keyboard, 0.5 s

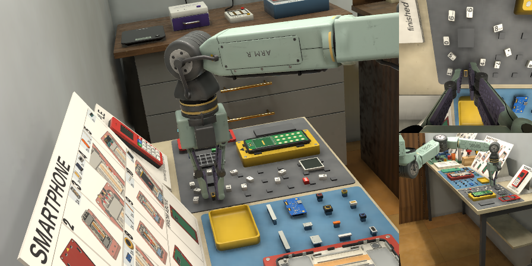R -45 471 846, 0 100 0, 99 0 11, 13. Base. Camera 1259, -6 39 92, 99 14 0

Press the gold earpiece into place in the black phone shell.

> f1 w1 x5
